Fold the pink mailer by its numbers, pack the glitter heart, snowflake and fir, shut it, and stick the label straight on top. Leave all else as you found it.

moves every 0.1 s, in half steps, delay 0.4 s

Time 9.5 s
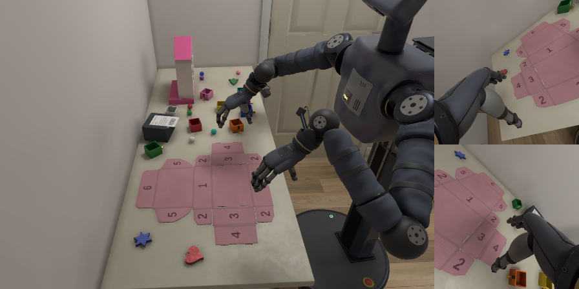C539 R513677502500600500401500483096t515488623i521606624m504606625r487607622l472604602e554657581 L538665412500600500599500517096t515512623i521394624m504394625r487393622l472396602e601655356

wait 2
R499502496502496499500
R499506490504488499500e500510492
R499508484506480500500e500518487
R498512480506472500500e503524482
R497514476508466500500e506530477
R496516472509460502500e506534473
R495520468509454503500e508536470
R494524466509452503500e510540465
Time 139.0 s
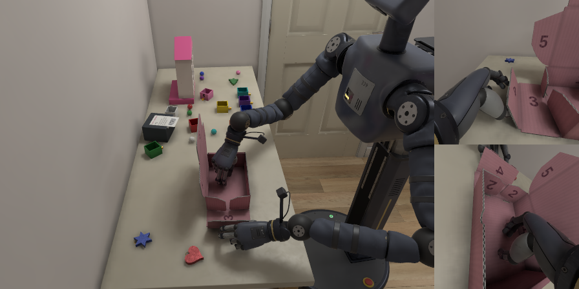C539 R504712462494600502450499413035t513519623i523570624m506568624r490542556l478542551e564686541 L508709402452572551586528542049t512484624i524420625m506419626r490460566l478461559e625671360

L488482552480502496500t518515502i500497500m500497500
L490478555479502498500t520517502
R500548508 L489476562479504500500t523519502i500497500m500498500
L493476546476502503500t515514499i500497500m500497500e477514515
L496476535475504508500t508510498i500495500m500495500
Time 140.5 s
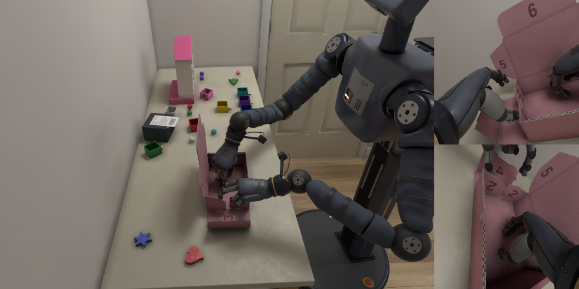C539 R504712462495600502450499413035t513520623i523571625m506568624r490542556l478542551e564686541 L508695423446582519584551519069t516496624i524412625m506412625r490460566l478461559e618680369

hold
hold
hold
L491506498e505512511
Le515532535
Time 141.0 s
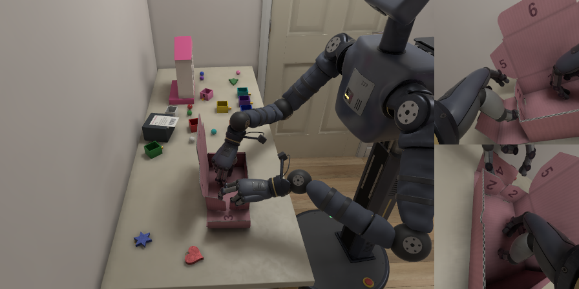C539 R504712462495600502450499413035t513520623i523570624m506568624r490542556l478542551e564686541 L508695422446582519584551519068t515495624i524412625m506412625r490460566l478461559e618680369

Le523548556
Le525550568
Le522548573
Le519544578
Le515542583
Le512536586
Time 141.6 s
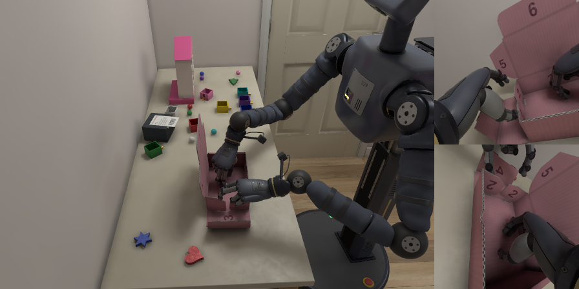C539 R504712462495600502450499413035t513519623i523570624m506568624r490542556l478542551e564686541 L508695423446582520584551519068t515495624i524412625m506412625r490460566l478461559e621685376

Le506532590
Le503522579
hold
Le500502513
hold
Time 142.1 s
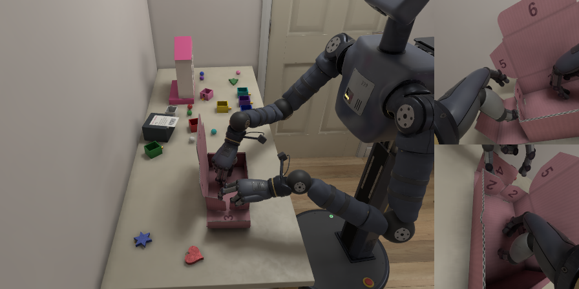C539 R504712462495600502450499413035t513519623i523570624m506568624r490542556l478542551e564686541 L508695423446582520584551519068t515495624i524412625m506412625r490460566l478461559e626697396

hold
L493484483496512499500t500495500i500505500m500505500
L493466471490522501500t500488500i500512500m500512500
L492468467488530502500t500488500i500512500m500512500
L494482473485534500500t500489500i500510500m500511500
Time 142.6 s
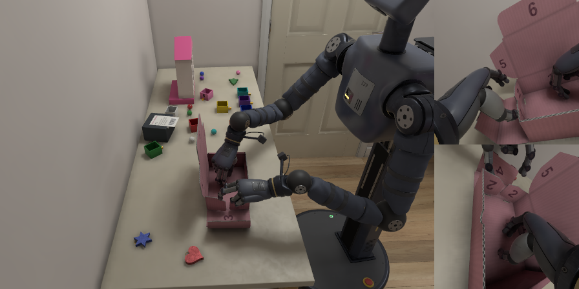C539 R504712462495600502450499413035t513519623i523570624m506568624r490542556l478542551e564686541 L508696422446582520584551519068t515495624i524412625m506412625r490460566l478461559e627700407

L492490475486534502500t501491499i499505500m500505499r500500499l501500499
L493494477486534502500t500501500i500503500m500503500r500499500l501500500
L493498477486536502500t500497499i500503499m500503499e490434413
L491500478484536503500t501481496i499511498m500511497r500500498l500499498
L492502480486534502500t500496500i500502500m500502500r500501500l500499500
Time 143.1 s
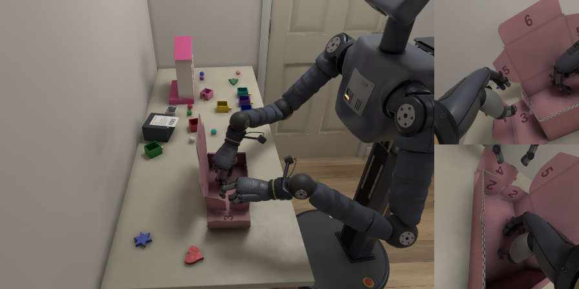C539 R503712462495600502450499413035t513519623i523570624m506568624r490542556l478542551e564686541 L508689417449583522585553497042t515482624i524425625m506425625r490460566l478461559e624692385

L494502479485534500500t499505501i500496501m500496501r500500501l500500501
L493504477485534500500t499510502
L491506478486534502500m500497501
L492508481486536502500
L493510483486536502500
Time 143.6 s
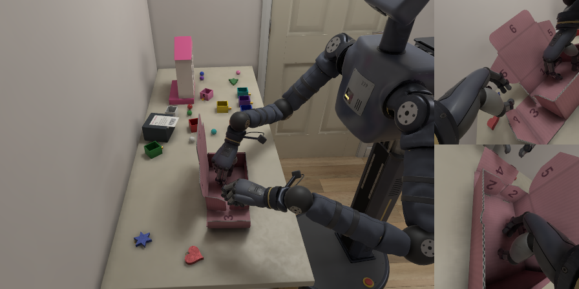C539 R503712462495600502450499413035t513519623i523570624m506568624r490542556l478542551e564686541 L508687412454585526577552463019t516468622i523434624m506434623r490460565l479460558e621674363

L492510481484536503500
L492512480484536503500
L492514480484536503500
L492518480486534502500
L493526477485532500500
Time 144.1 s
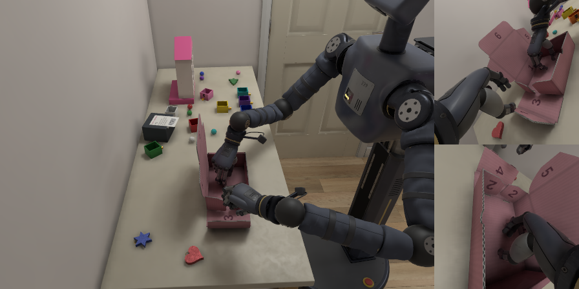C539 R504712462495600502450499413035t513519623i523570624m506568624r490542556l478542551e564686541 L509687407460588527559547434035t515478624i523428625m506428625r490460566l479461560e615667358

L493532477488530502500t500498500i500503500m500502500
L492534488496526501500t501492499m500503499r500500499l500500499
L491532498502522501500t500496500i500503500m500503500r500501500l501500500
L491530505506518500500t500493499i500504499m500504499r500500499l500500499
L492530507506514500500t501482495i499510498m500510497r500500497l500500498
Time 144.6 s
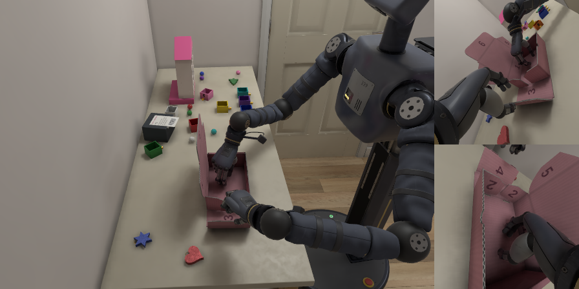C539 R504712462495600502450499413035t513519623i523570624m506568624r490542556l478542551e564686541 L509690401466590526532537413035t515478624i523428625m506428625r490460566l479461560e606665360

L492532507504508499500t500500501i500502500m500502500r499500500l500500501
L492534507502506499500t501493498i500504499m500504499r500500499l500500499
L492532509502504499500t499506502i501499501m500500502r500500502l500500501
L494526506502504499500t500495499i500502500m500503500r500500501
L492518502t502480492i499510497m500510496r500499498l500500499
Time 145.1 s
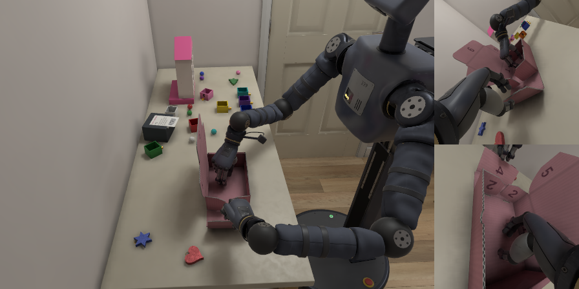C539 R503712462495600502450499413035t513519623i523570624m506568624r490542556l478542551e564686541 L509697401470589534514539409017t515467623i523435624m506435624r490460565l479461558e600667364

Lt500499500i500501500m500501500r500500501l501500500
Lt501492497i499505499m500505499r500500499l501500499
Lt501493497m499506498r500500497l501500497
L493506498t503479490i498511496m499511495r500500497l500500497
Lt504474485i498512494m499515492r500500497
